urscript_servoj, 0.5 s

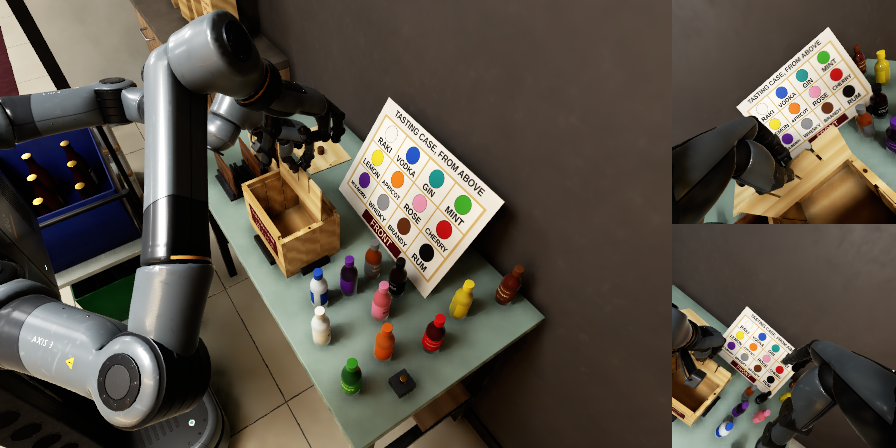R joints 74 77 -32 114 81 -97 51, 559 -237 471, 0 0 -100, 100 0 0, 96, tips 17 -13 122, 29 106 123, 6 107 125, -13 40 67. L joints 72 25 -58 90 41 -87 66, 643 -62 250, 1 1 -100, -100 8 -1, 0, tips 17 -40 123, 24 -55 124, 6 -53 124, -14 -43 56. Torso joints 656. Base. Camera 314 -705 911, 35 53 -77, 83 -56 -1
servoj([1.2843, 1.3517, -0.5632, 1.9861, 1.4149, -1.6882, 0.8827]) # right
rq_move(0) # right
set_thumb([0.017, -0.013, 0.122]) # right
set_index([0.029, 0.106, 0.123]) # right
set_middle([0.006, 0.107, 0.125]) # right
set_ring([-0.013, 0.040, 0.067]) # right
servoj([1.2605, 0.4417, -1.0090, 1.5727, 0.7089, -1.5242, 1.1516]) # left
rq_move(255) # left
set_thumb([0.017, -0.040, 0.123]) # left
set_index([0.024, -0.055, 0.124]) # left
set_middle([0.006, -0.053, 0.124]) # left
set_ring([-0.014, -0.043, 0.056]) # left
set_torso([0.656])
set_base([0.000, 0.000, 0.0000])

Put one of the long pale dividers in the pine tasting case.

set_ring([-0.013, 0.040, 0.066]) # right
servoj([1.2292, 0.4729, -1.0183, 1.6318, 0.6765, -1.5097, 1.1520]) # left
set_thumb([0.021, -0.068, 0.110]) # left
set_index([0.023, -0.040, 0.118]) # left
set_middle([0.006, -0.039, 0.116]) # left
set_ring([-0.013, -0.043, 0.056]) # left
set_base([0.000, 0.000, 0.0003])
